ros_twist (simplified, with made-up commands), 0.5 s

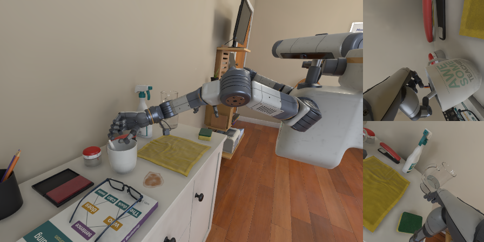R 439 55 143, 0 0 -100, 100 0 0, 96, tips 15 -12 123, 21 106 124, 4 106 125, -13 107 122, -28 104 102. L 588 505 127, -1 92 -39, -100 -1 0, 15, tips 17 -24 107, 18 -63 108, 6 -44 65, -10 -42 58, -22 -41 53. Camera 145 854 396, 45 -83 -34, -87 -49 5

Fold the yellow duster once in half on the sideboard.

right_twist: {linear: {x: 0.000, y: 0.000, z: 0.000}, angular: {x: 0.00, y: 0.00, z: 0.00}}
right_gripper: {position: 0.096}
right_thumb: {thumb_x: 0.000, thumb_y: 0.000, thumb_z: 0.000}
right_index: {index_x: 0.000, index_y: 0.000, index_z: 0.000}
right_middle: {middle_x: 0.000, middle_y: 0.000, middle_z: 0.000}
right_ring: {ring_x: 0.000, ring_y: 0.000, ring_z: 0.000}
right_little: {little_x: 0.000, little_y: 0.000, little_z: 0.000}
left_twist: {linear: {x: 0.000, y: 0.000, z: 0.000}, angular: {x: 0.00, y: 0.00, z: 0.00}}
left_gripper: {position: 0.014}
left_thumb: {thumb_x: 0.002, thumb_y: -0.008, thumb_z: -0.001}
left_index: {index_x: 0.001, index_y: 0.002, index_z: 0.000}
left_middle: {middle_x: 0.000, middle_y: 0.000, middle_z: 0.010}
left_ring: {ring_x: 0.000, ring_y: 0.001, ring_z: 0.012}
left_little: {little_x: 0.001, little_y: 0.002, little_z: 0.009}
